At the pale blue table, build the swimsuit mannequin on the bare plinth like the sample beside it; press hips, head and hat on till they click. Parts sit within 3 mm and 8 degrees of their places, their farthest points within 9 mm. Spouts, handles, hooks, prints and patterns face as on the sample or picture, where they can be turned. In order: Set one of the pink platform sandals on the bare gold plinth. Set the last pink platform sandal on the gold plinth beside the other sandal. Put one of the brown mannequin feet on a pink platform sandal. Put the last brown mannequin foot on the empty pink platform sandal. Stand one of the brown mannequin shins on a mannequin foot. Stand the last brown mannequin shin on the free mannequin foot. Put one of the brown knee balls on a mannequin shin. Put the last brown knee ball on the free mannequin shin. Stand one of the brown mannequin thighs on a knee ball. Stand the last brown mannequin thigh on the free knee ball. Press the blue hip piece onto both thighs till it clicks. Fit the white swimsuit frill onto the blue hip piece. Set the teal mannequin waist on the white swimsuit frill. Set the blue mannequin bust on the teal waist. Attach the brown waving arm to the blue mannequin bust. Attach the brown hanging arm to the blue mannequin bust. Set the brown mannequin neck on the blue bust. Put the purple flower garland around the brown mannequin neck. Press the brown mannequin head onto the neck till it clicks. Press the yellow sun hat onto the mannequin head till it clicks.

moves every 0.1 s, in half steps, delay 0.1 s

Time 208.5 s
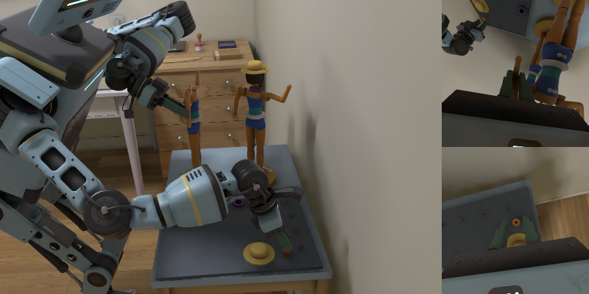C529 R534674433542591500502500400030e436631416 L473615504585551483511514598013e464564577

hold
hold
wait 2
L500488500500502500500
L498478500500504500500
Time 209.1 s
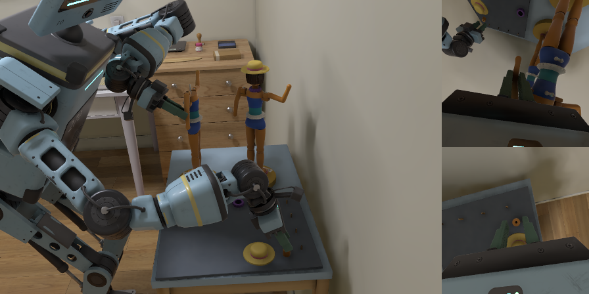C529 R534674433542591500502500400030e436631416 L473616504584551483511514598013e464564576

L496490501498506500500
L498506500498506500500
L500508500
L500504500
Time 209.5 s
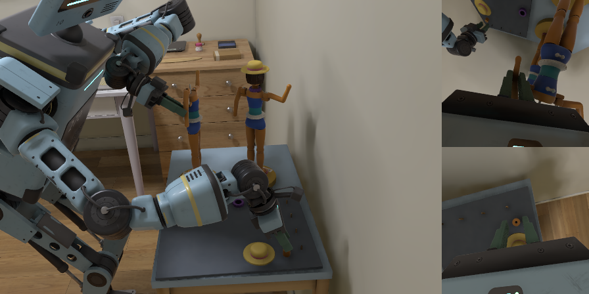C529 R534674433542591500502500400030e436631416 L472614504584551480514515598013e464563578

hold
hold
hold
L500504500
L500508498498498498500
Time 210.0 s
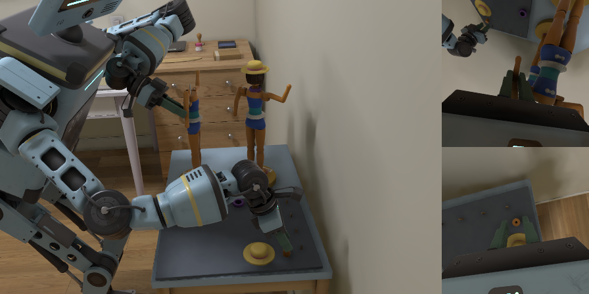C529 R534674433542591500502500400030e436631416 L472615504583551480515515598013e464563578

L500512498
L500512500
L500512500
L498512500
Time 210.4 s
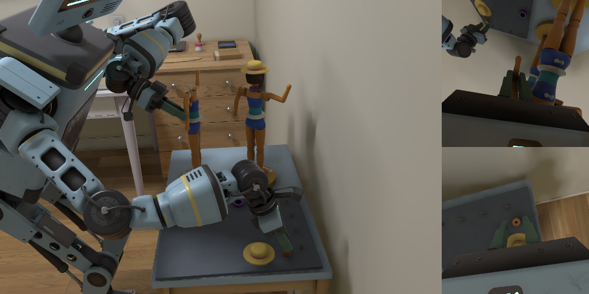C529 R534674433542591500502500400030e436631416 L472617504584550480514516598013e464565577

L500514500498500500500
L500516500
L500516498498500502500
L500516498
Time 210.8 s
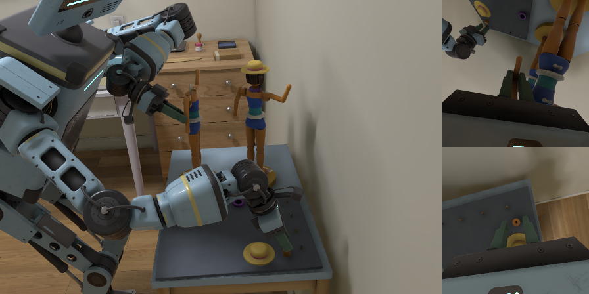C529 R534674433542591500502500400030e436631416 L472619504584550479514517598013e464566577

L500512498
hold
hold
hold
L499506496494502503500
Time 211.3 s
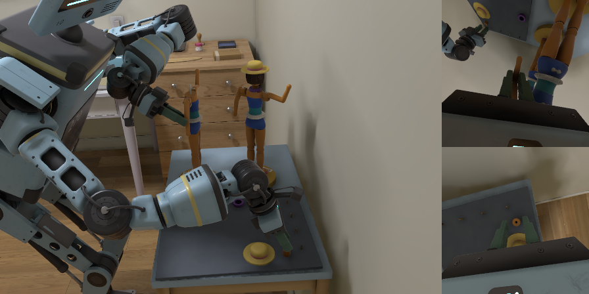C529 R534674433542591500502499400030e436631416 L472621504584550480514517598013e465567576

L499508496490502504500
hold
L500504498496500503500
hold
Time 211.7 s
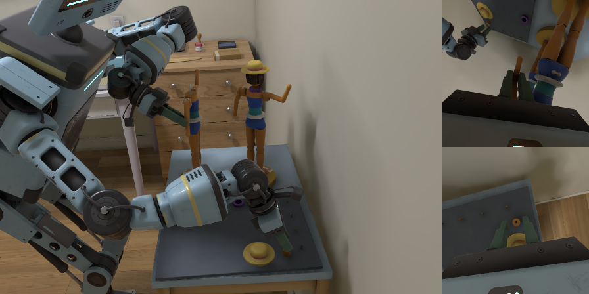C529 R534674433542591500502499400030e436631416 L472621504584550477514521597013e465568577

hold
R500518500 L500504498500500502526
R500534500
R500536500
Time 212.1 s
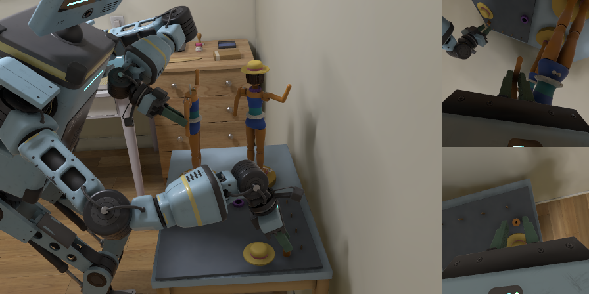C529 R534675433542591500502500400030e436631416 L472622504583550477514521597020e465569577

R500526500 L498498500498500500500
R498514500 L483490507
R500504500 L467484511497500507500
L460490518492494526500
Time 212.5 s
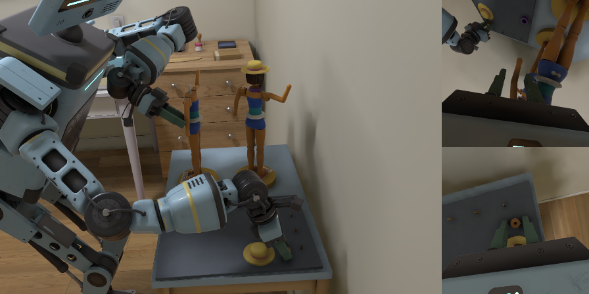C529 R534681433542591500502499400030e436633417 L470621504583550477514522597039e465569577

L464502526485488543500e508516549
R500500500 L470510529481484556500
L476514530482480562500
L476516530486476563500
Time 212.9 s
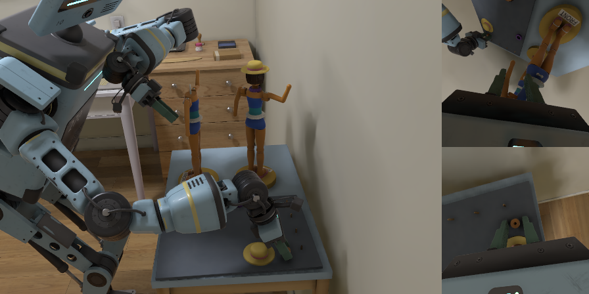C529 R534681433542591500502500400030e436633417 L463621509568570476498533594039e466572586

L476514530490474562500
L476510530492472562500
L477508532491468560500
L478506538493466558500
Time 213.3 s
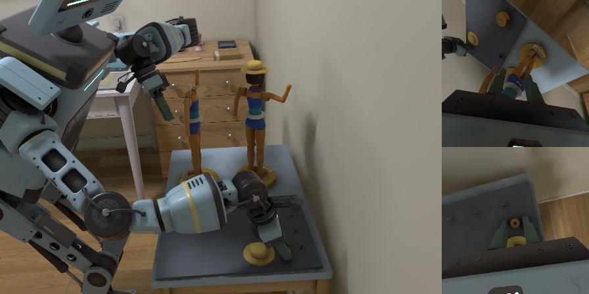C529 R534681433542591500502500400030e435633417 L458623515538590478468535588039e466581599

L478502542495464558500
L483496545495460556500e483524561
L486492551494456554500
L491486556493452548500
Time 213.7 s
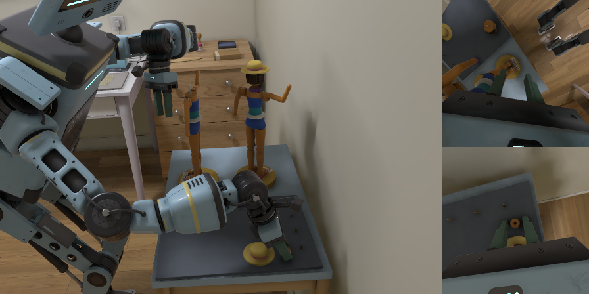C529 R534681433542591500502500400030e435633417 L453624524498597478431515570039e464588610

L496482561492448542500
L501474569488446536500
L507468572482442529500
L514462577477440524500
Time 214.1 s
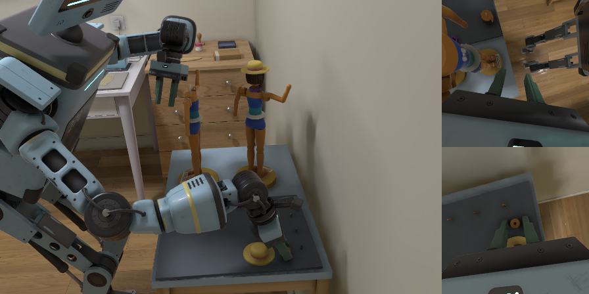C529 R534681433542591500502500400030e436633417 L452620538478591466408492538039e455593629

L519458578473442521500e394500610
L523456577469444521500e383496602
L523456579467446523500e371492592
L523454579466448526500
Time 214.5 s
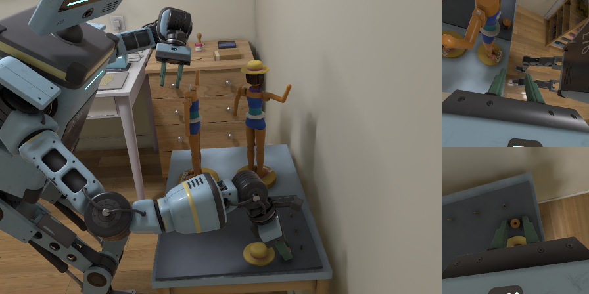C529 R534681433542591500502500400030e436634417 L455611554485578440402479498039e432593653

L525452579464450528500
R500502500500500502500 L523456577463454532500
L522458573465460532500
R500500500 L517466558472470525500
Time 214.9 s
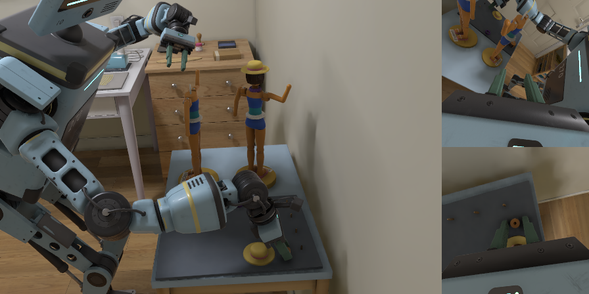C529 R534681433541591500502500400030e436633417 L460601572498557418415455471039e405590665

L510478539480482517500
L505490519489492508500
L503498506496498503500
hold
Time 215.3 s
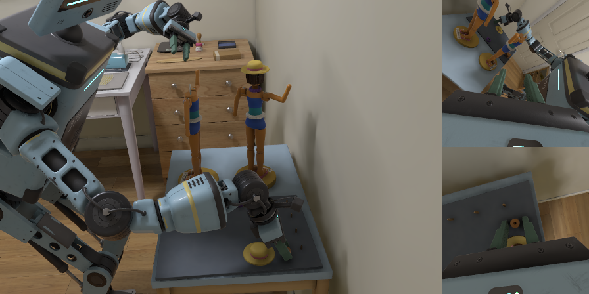C529 R534681433541591500502500400030e436633417 L463595581505543410428440467039e394586667

hold
R500500500500500500497 L500500500500500500540
L500500500500500500540
R500500500500500500497 L500500500502500500540
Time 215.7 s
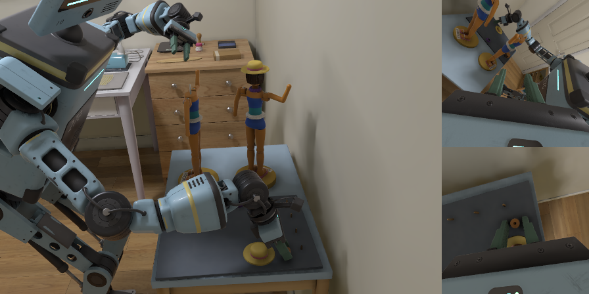C529 R534681433541591500502500400027e436633417 L463596581505543410428439467042e394586667

L500500500502500500540
R500500500500500500497 L500500498500500500539
hold
R500500500500500500497
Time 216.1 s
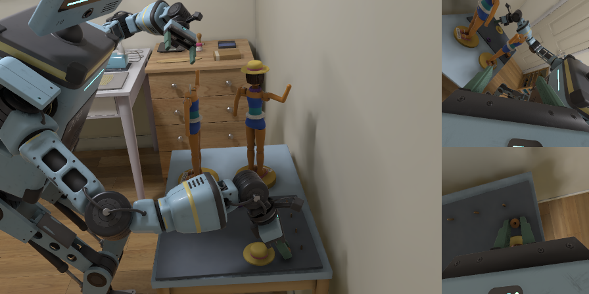C529 R534681433541591500502500400021e436633417 L463596581505544410428439467099e394586667

hold
R500500500500500500497
hold
R500496500
R500478500
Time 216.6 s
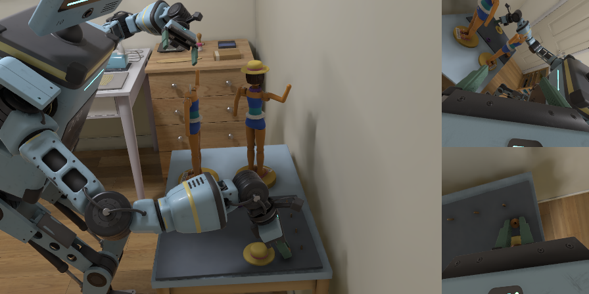C529 R534681433541591500502500400017e436633417 L463596581505544410428439467110e394586667

R500454500
R500426500
R500408502500498500500
R497394507
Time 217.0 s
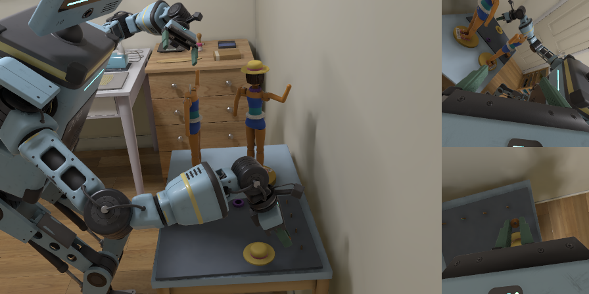C529 R534669433541591500502500400017e437630416 L463596581505544410428439467110e394586667

R492392511500496500500
R489392518500492502500
R484394525500488502500
R475398536498484502500e517458493
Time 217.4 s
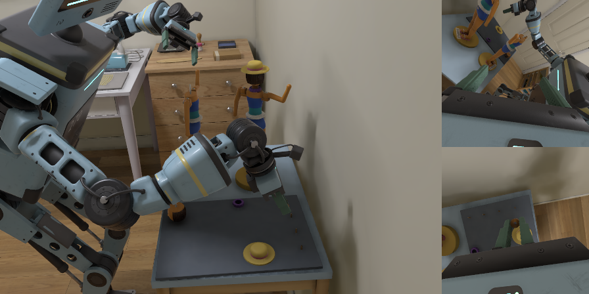C529 R532645436541591503506500400017e440623414 L463596581505544410428439467110e394586667

R467404548498482502500
R459414561500476502500
R453428572500470502500
R448442579500468502500e510468496
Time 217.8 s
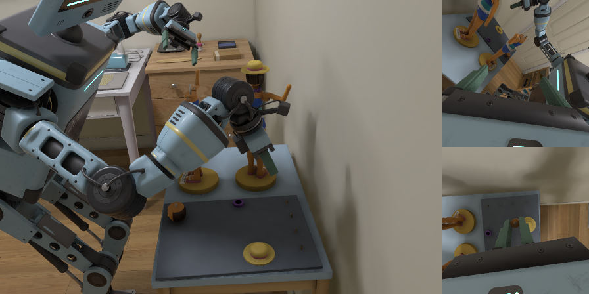C529 R524625448539592508522499402017e443615413 L463596581505544410428439467110e394586667

R445450586500466502500e506456487
R441456588502468500500e506454489
R440460591502472500500e510458496
R439460589502476500500e512456502
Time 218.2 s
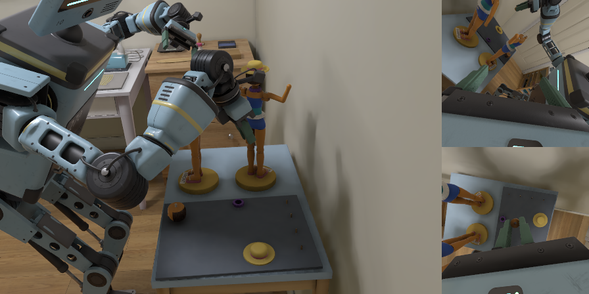C529 R513616464537592516542499409017e445607412 L463596581505544410428439467110e394586667

R440460591502480500500e515452508
R442460590502484500500e522450521
R442460590502486500500e523450527
R441460588502488500500e523448533
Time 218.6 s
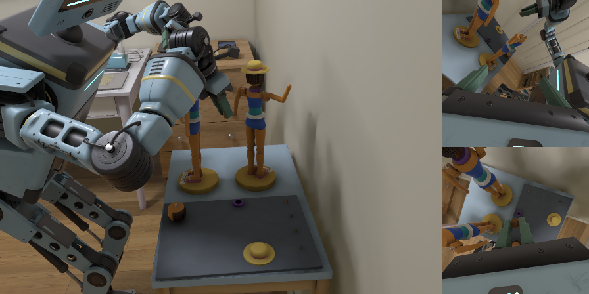C529 R499606485534591523556499417017e449597414 L463596581505544410428439467110e395586667

R441460588502492502500e525444541
R441462588500494502500e524440547
R441462586500496500500
R443468584e522450559
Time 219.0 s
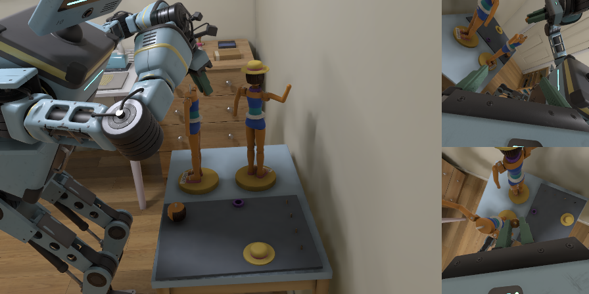C529 R486597505533591525561500421017e454585423 L463595581505544410428439467110e394586667

R448478579e517448554
R461494559e509464541
R475508536502498500500
R490514516 L500502500
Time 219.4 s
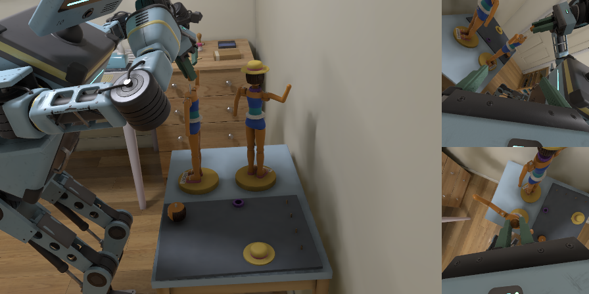C529 R476594519533591525561500421017e457574434 L463596581505544410428439467110e395586667

hold
hold
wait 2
R500506500
R500510500
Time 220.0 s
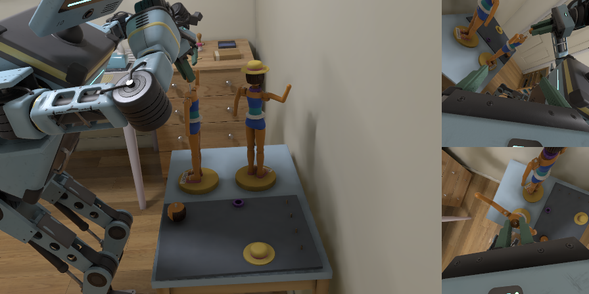C529 R475595521533591526562500422017e458575436 L463596581505544410428439467110e394586667

R500512500498500500500
R500514500
R500520500
R500524500
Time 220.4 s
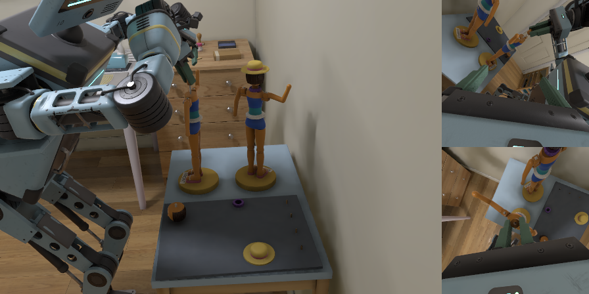C529 R475597521532591525562500422017e458576436 L463596581505544410428439467110e394586667

R500526500
R500524500
R500520500
R500514500
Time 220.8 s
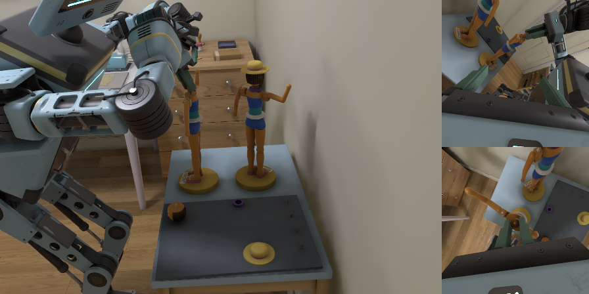C529 R475603521532591525562500422017e458580435 L463596581505544410428439467110e394586667

R500508500
R500504500
hold
hold
R500504500500500502529
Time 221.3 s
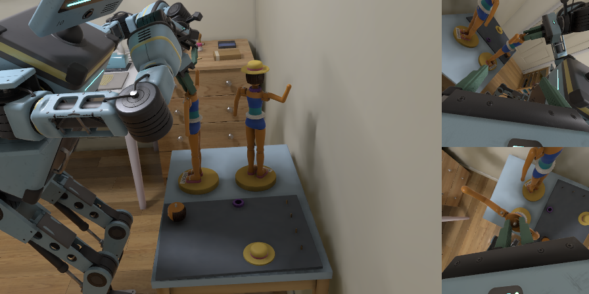C529 R475604521533591526562500421017e458581434 L463596581505544410428439467110e394586667

hold
hold
hold
hold
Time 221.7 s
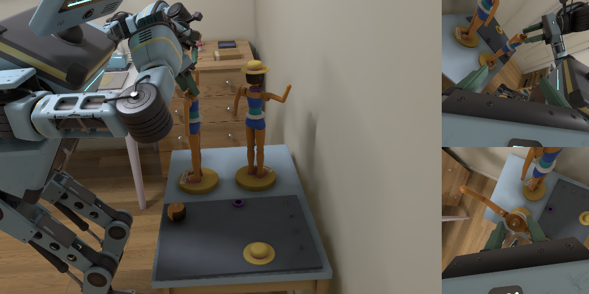C529 R475605521532591526562501421046e458581434 L463596581505544410428439467110e394587667

hold
R500490500
R500472500
R500450500
R500434500
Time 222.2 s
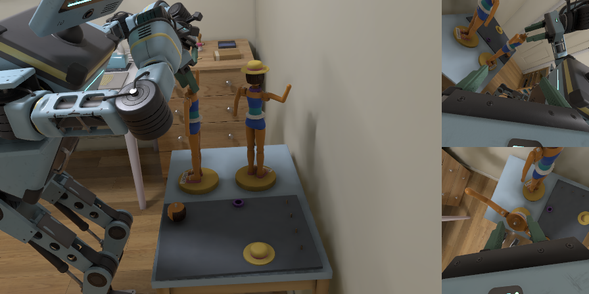C529 R475601521532591526562501422046e458580435 L463596581505544410428439467110e394587667

R510434488496496501500
R531444467492488503500e488460488
R548478448489484508500e482468466
R557522436487482510500e485498458
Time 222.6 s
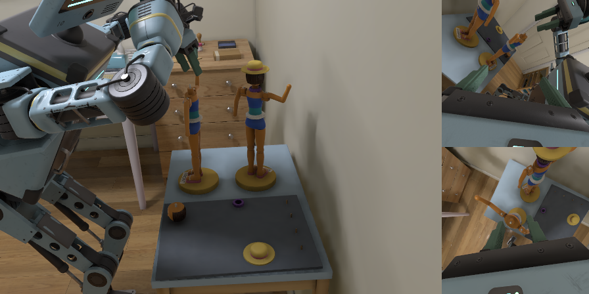C529 R479588516529593524566499425046e457572435 L463596581505544410428439467110e394587667

R557556438489480508500
R553574441489480508500
R548576448489482508500
R543582453491484508500
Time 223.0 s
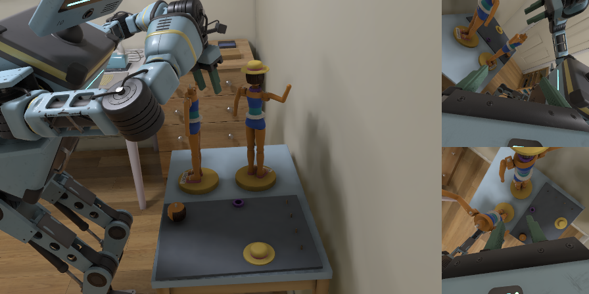C529 R490598504520596520576498434046e455576427 L463596581505544410428439467110e394586667

R538584459493486507500
R534586462495488505500
R529590469495490505500e494540485
R524592472494492503500e494540489
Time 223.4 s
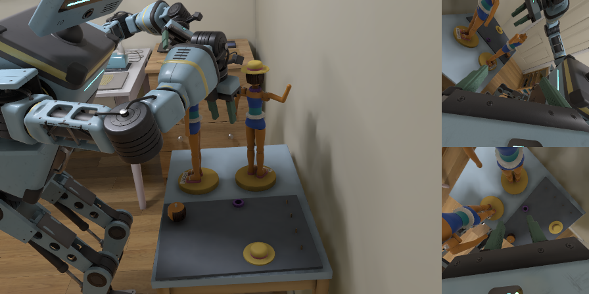C529 R499619494512598516583499444046e454586423 L463596581505544410428439467110e394586667

R521590476496492503500e494540491
R517592481498494502500e495544495
R516592483498496502500e494552499
R512592486498496502500
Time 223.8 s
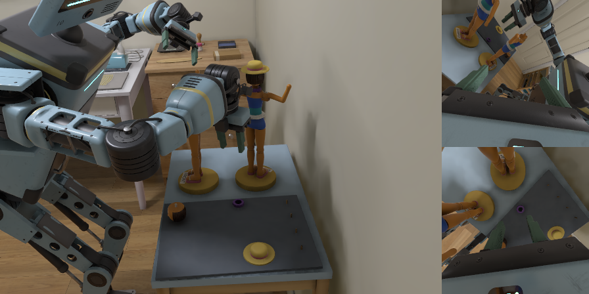C529 R503639489509599514586500449046e453595421 L463596581505544410428439467110e394586667

R509590491498496500500
R507590493498496500500
R505588495
R503586495
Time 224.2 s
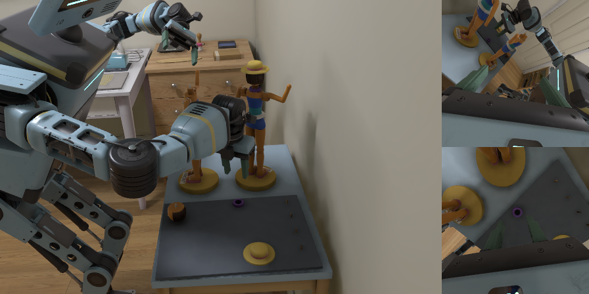C529 R505659487507599513587500451046e451606421 L463596581505544410428439467110e394586667

R502574498500500500500
R500560500e497522507
R502540500
hold
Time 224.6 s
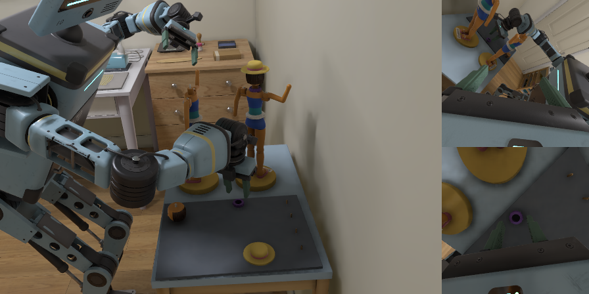C529 R506674487507599513587500452046e450613423 L463596581505544410428439467110e394586667

hold
R500500500
hold
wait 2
R500518500
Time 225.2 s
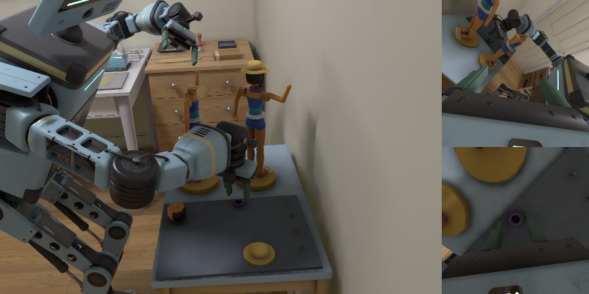C529 R506675487507599513587500452046e450614423 L463596581505544410428439467110e394586667

R500534500
R498536500
R500524500
R500514500
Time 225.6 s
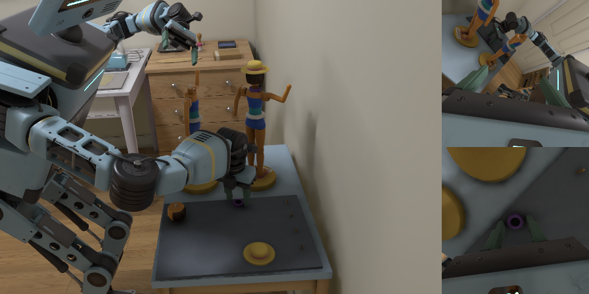C529 R506681487507599513587500452046e449616424 L463596581505544410428439467110e394586667

hold
hold
R500500500500500500497
hold
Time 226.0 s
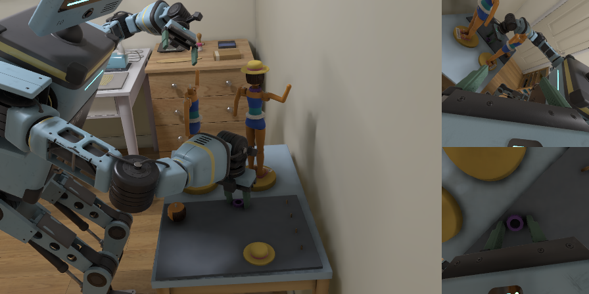C529 R506682487507599513587500452046e449617424 L463596581505544410428439467110e394586667

R500500500500500500497
hold
R500500500500500500497
hold
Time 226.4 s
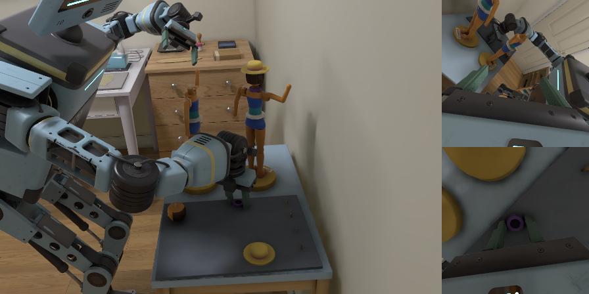C529 R506682487507599513587500452040e449617424 L463596581505544410428439467110e394586667

R500500500500500500497
hold
R500500500500500500497
hold
R500496500
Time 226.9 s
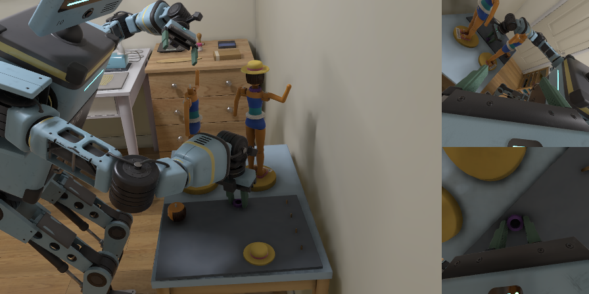C529 R506682487507599513588500452033e449617424 L463596581505544410428439467110e394586667

R500478500
R500454500
R500428500
R500410500e511454490
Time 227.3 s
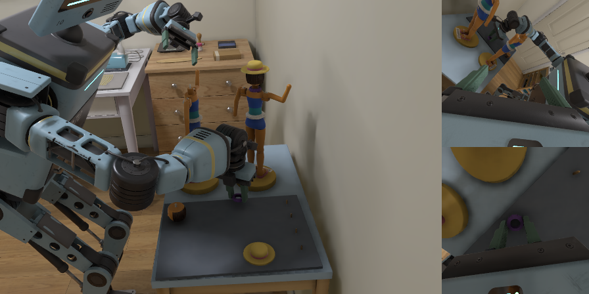C529 R506675487507599513587500452033e450615423 L463596581505544410428439467110e394586667

R500396502e513446492
R497392505e511448494
R495390507500498502500
R493390507
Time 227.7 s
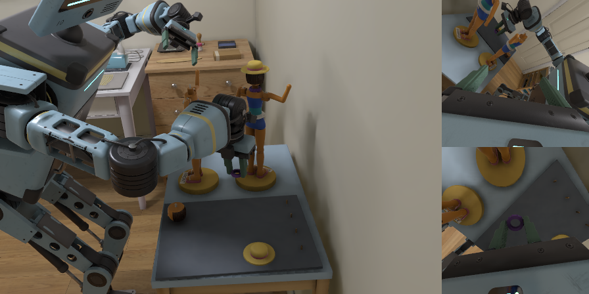C529 R505653487507599513588500452033e452605421 L463596581505544410428439467110e394586667

R489390510
R488392514500498500500
R485392519e510440513
R479394524500498500500
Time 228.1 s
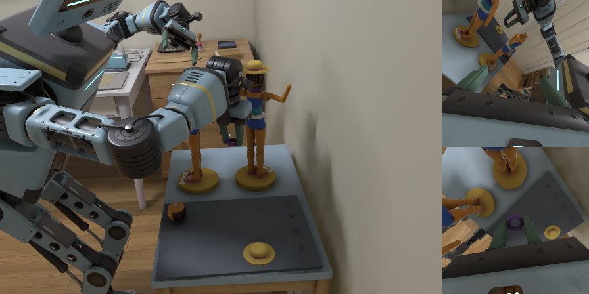C529 R503629490507599514588500453033e454594422 L463596581505544410428439467110e394586667

R474396528500496500500
R467402536
R461410545500496500500e504430528 Le498500500
R452420554498494500500e501426530
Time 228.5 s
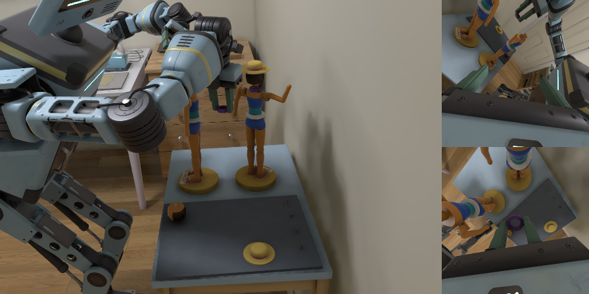C529 R497607497507599514589500455033e456582427 L463596581505544410428439467110e394586667

R441436562500492500500e499428535
R434454571500492502500e500444538
R433472574500492500500e505466544
R436490569500492500500e507482541
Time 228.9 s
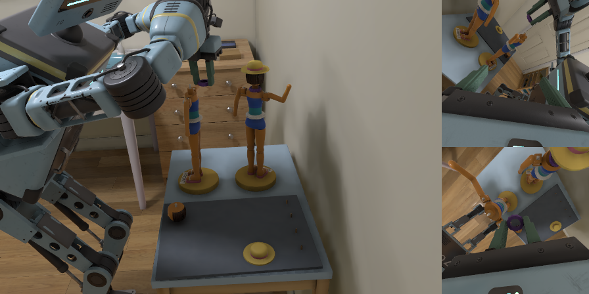C529 R484594511506599514591500460033e456567434 L463595581505544410428439467110e394586667

R453508550
R473520531500498502500
R488524514
R497522505502498500500
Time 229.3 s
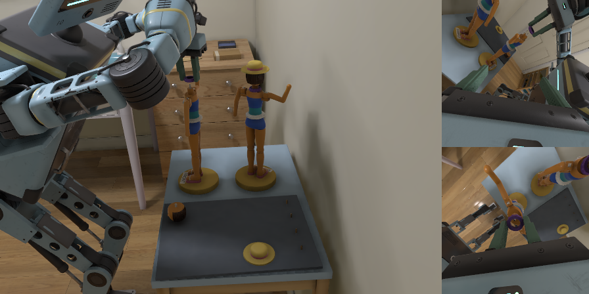C529 R475596520505599514593500463033e457565441 L463596581505544410428439467110e394586667

R500518500
R500514498
R502508498
R502504500
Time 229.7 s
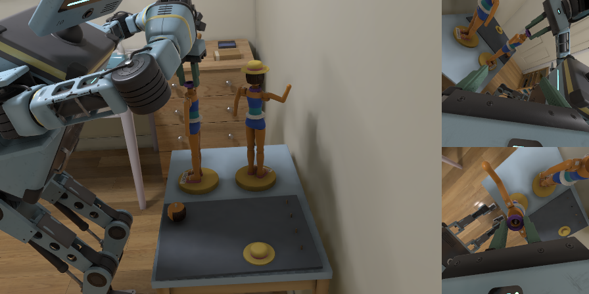C529 R475599520506599514593500463033e458568441 L463596581505544410428439467110e394586667

hold
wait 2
R500504500
R500510502
R500514502
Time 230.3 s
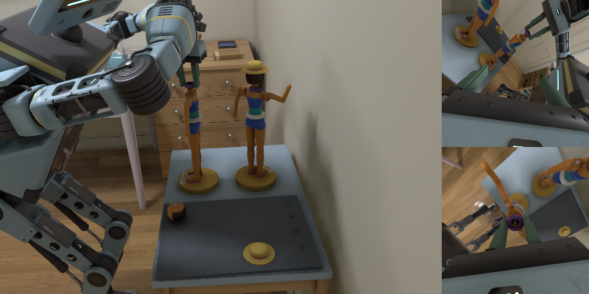C529 R475600521506599514593500463033e458568440 L463596581505544410428439467110e394586667

R500514500
R500514500
R500514500
R500516500
